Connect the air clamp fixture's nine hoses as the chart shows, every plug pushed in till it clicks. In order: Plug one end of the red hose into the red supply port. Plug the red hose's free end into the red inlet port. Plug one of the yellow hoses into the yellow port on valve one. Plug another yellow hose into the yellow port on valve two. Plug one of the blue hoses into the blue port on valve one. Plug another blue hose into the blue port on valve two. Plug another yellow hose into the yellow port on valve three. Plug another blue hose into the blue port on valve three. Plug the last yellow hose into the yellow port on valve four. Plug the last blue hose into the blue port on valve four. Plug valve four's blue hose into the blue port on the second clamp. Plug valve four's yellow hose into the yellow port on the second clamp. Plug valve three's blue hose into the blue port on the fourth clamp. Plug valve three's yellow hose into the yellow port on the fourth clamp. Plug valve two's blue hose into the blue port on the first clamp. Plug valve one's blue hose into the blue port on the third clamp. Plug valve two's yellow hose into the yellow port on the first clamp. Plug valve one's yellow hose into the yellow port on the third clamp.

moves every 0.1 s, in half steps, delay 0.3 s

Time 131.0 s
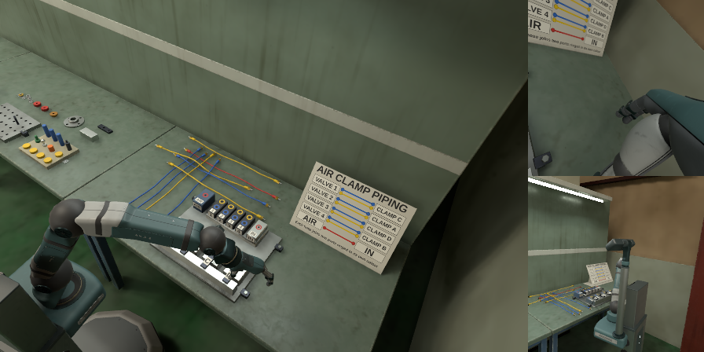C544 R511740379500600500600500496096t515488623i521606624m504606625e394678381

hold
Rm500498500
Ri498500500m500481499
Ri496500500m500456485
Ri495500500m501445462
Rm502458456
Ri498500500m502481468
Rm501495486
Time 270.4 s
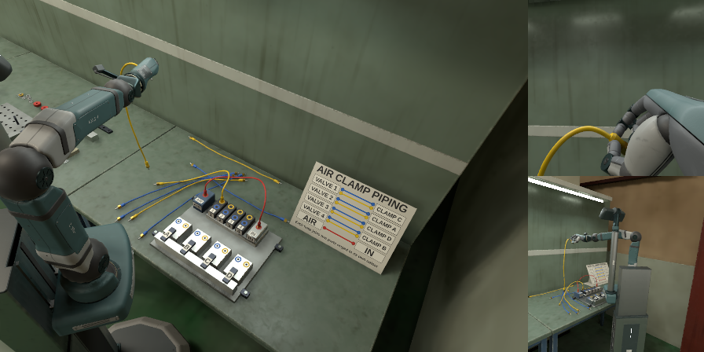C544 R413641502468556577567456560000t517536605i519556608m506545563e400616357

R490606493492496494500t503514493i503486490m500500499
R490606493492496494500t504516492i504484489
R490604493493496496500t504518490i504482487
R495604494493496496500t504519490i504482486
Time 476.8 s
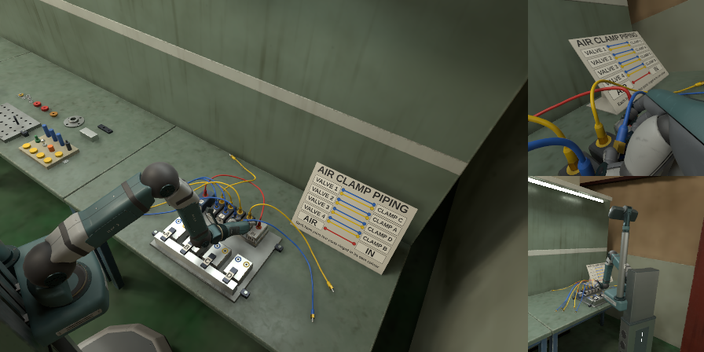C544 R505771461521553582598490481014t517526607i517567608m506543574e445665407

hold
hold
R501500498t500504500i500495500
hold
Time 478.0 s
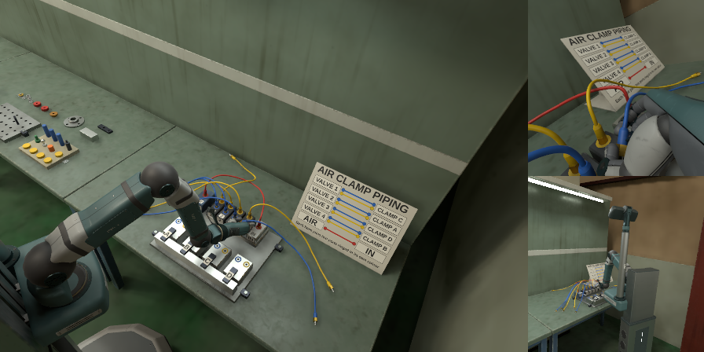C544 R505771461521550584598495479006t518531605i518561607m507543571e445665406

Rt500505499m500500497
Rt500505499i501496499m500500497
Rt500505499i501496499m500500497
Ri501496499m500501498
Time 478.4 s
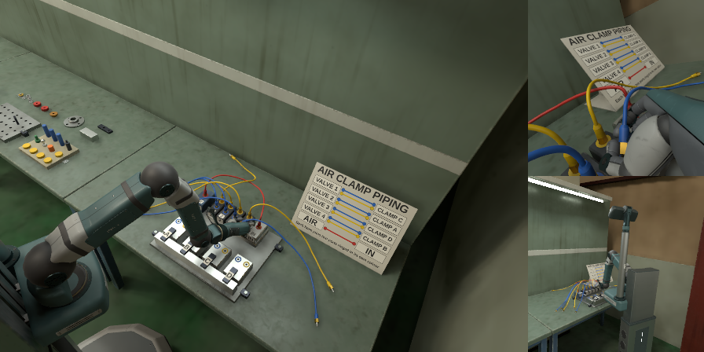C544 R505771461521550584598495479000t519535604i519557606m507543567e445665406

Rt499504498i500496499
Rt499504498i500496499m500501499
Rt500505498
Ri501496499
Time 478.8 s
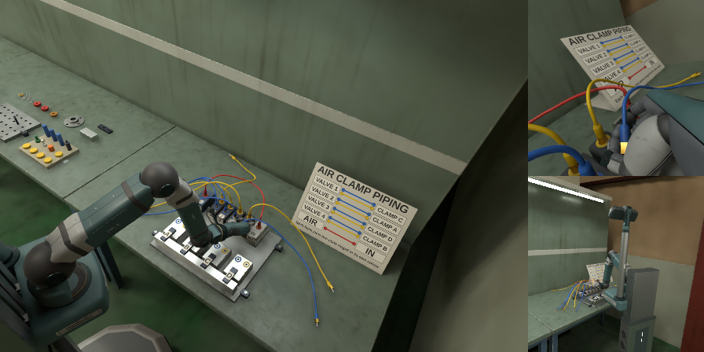C544 R505771461521550584598495479000t519538605i520553605m507544563e445665406

hold
Rt500505498
Rt500504499i500497499
Rt500503499i500498499m500500501
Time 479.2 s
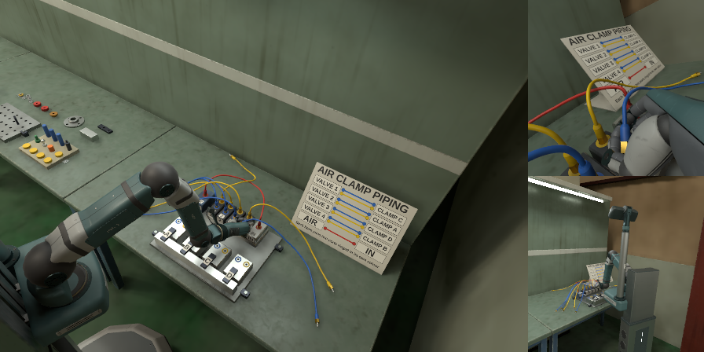C544 R505771461521550584598495479000t519540604i520551606m507545562e445665406

Rt499497502i499504501m500498503
Rt499491501i498512501m500499508
Rt499489500i498515501
Rt499488501i498514500m500500506
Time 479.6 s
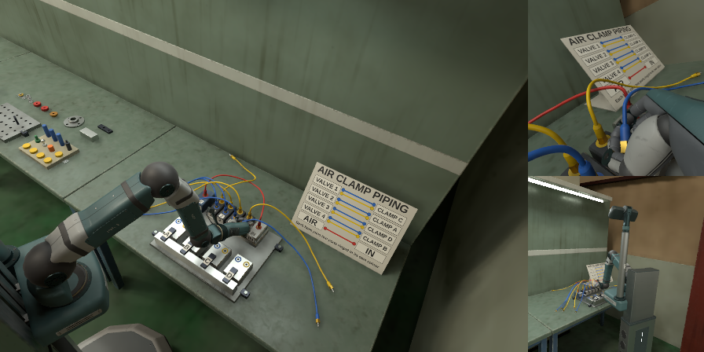C544 R505771461521550584598495479000t519540605i520551606m507545562e445665406

Rt499490502i499509500m500500504
Rt499496501i499505500m500500505
Rt500500499
Rt500503498i500499499m500500502
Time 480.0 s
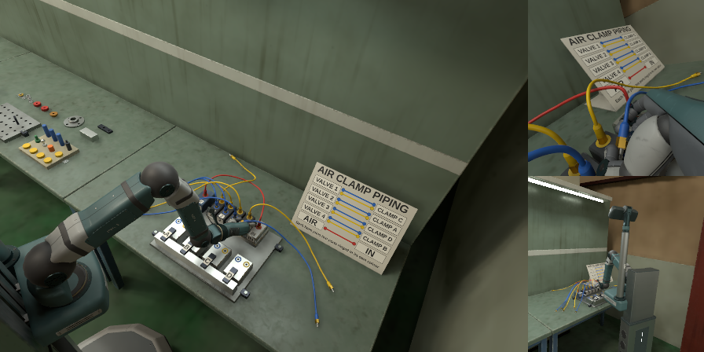C544 R505771461521550584598495479013t518528606i517567608m507544571e445665406

Rt500504498i501496499m500500498
Rt500505499i501494499m500500497
Ri501495499m500500497
Rm500500497
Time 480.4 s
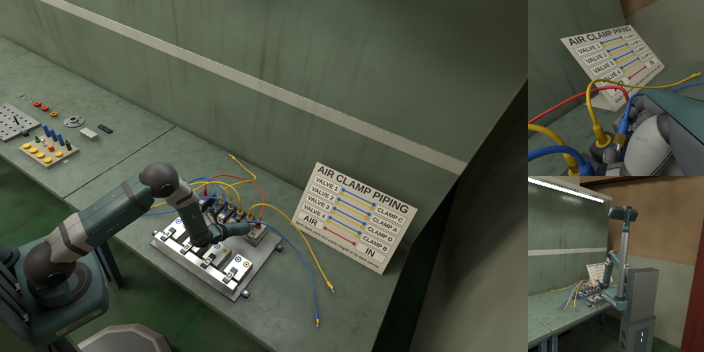C544 R505771461521550584598495479016t517526606i517570607m507544574e445665406

Rm500500497
R498492493t500500499m500500498
R496480482500502500500t500497500i500502500m500500502
R496472475502504501500t499494502i499504501m500500505
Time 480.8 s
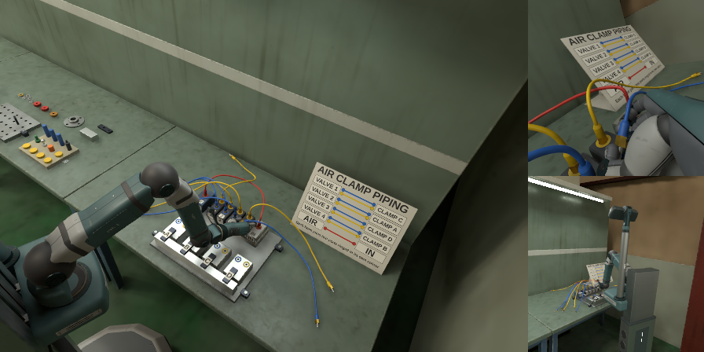C544 R505771461521550584598495479009t517530606i518565607m507544570e445665406

R497472478i499504501
R499482484500502500500t499496501i499503501
R500492493m499500502
hold
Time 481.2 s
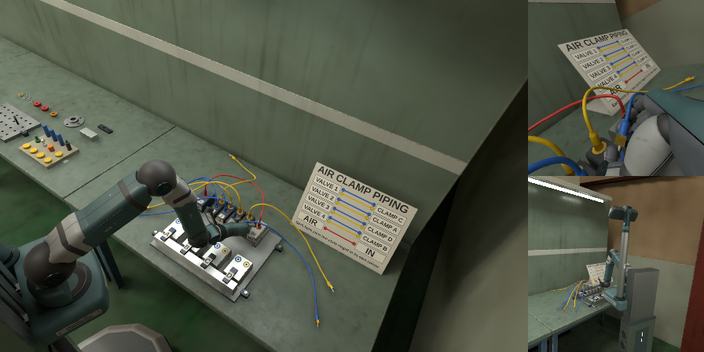C544 R504767457522550584597496477014t517527606i517568607m507544572e444661405

Ri500501500
hold
hold
hold
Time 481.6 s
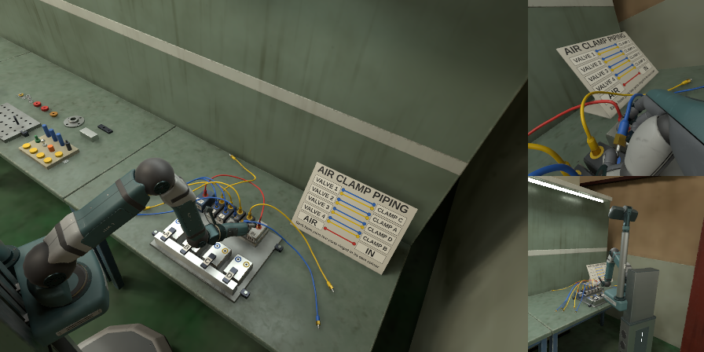C544 R504765456523550584597496476018t517524607i517570608m506544575e443658403

hold
Ri500499500
hold
hold
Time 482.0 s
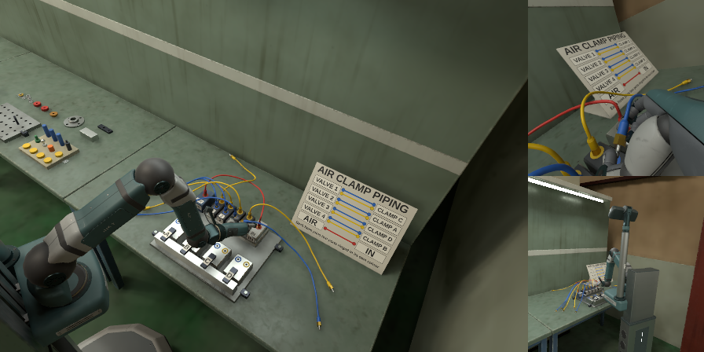C544 R504765456523550584597496476018t517524607i517571608m506544575e443658403

Ri500499499
hold
hold
R500500497m501500499
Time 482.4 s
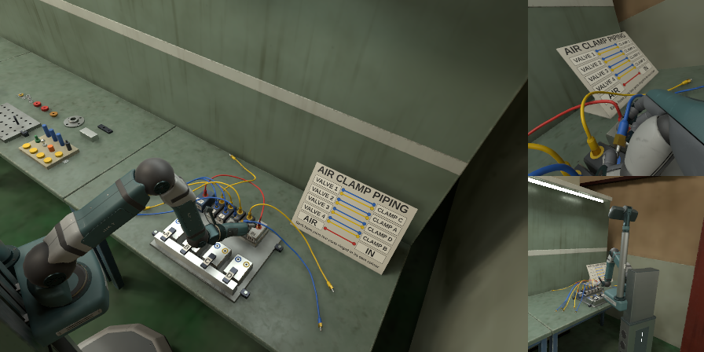C544 R504765456523550584597496476018t517524607i517570608m506544575e443658403

R502500487492500501500
R506502472485500504500
R507502463481500506500
R508502459478500506500
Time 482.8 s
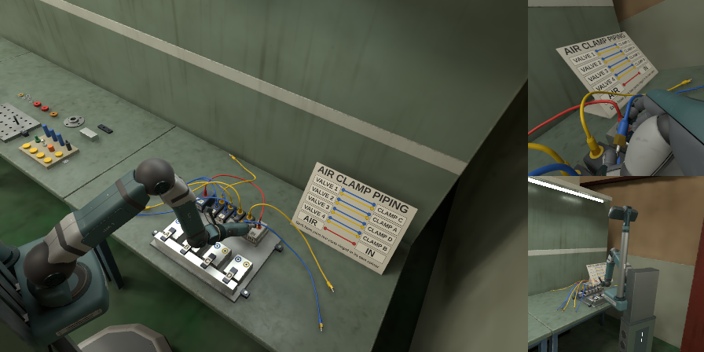C544 R504765455523551583597496476018t517524607i517570607m506544574e443658403

R510502456476500505500
R509506457476498505500
R509516464478496506500m499500501
R510524473478494506500
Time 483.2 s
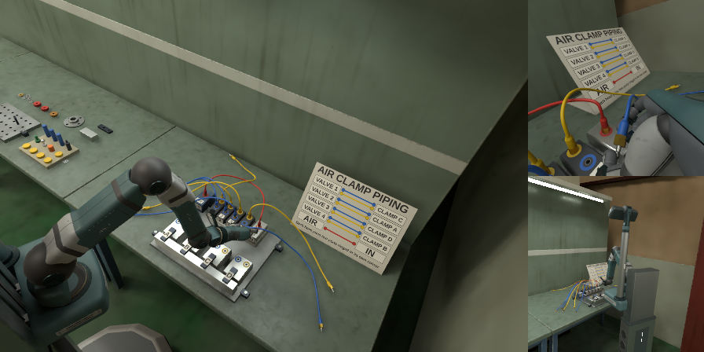C544 R506766447521564574597496477018t517524607i517570607m507544574e443654399

R509530482480494507500
R505534486482494507500i500499501
R504536491485492504500
R505536494485492504500
